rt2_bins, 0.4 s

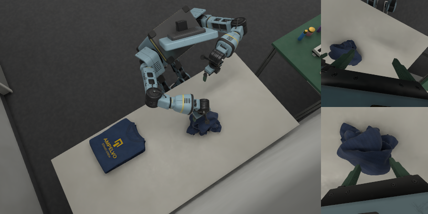R 569 -221 154, 0 0 -100, -17 -99 0, 82. L 432 -5 307, 0 0 -100, 0 100 0, 110. Base. Camera 804 -687 1623, -30 20 -93, 66 75 -5

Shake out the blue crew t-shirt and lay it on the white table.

0 131 128 86 130 128 128 72 128 128 128 128 128 128 0 128 128 128
